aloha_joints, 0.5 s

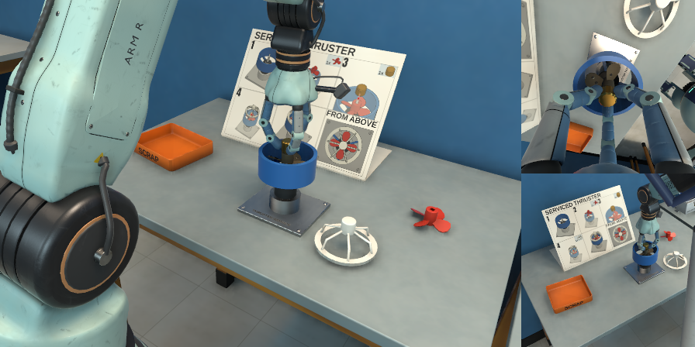R joints -22 12 105 -5 52 -163, 410 166 153, 1 0 -100, -99 -14 -1, 19, tips 0 -18 147, 15 9 147, -16 9 146. Torso joints 188. Base. Camera -88 -391 521, 53 68 -51, 80 -60 2
[-0.385, 0.217, 1.834, -0.091, 0.911, -2.846, 0.14, 0.000, -0.018, 0.147, 0.015, 0.009, 0.147, -0.016, 0.009, 0.146, 0.188, 0.000, 0.000, 0.000]

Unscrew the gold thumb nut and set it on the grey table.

[-0.386, 0.217, 1.834, -0.095, 0.909, -2.880, 0.04, 0.000, -0.017, 0.147, 0.014, 0.009, 0.147, -0.016, 0.008, 0.146, 0.188, 0.000, 0.000, 0.000]
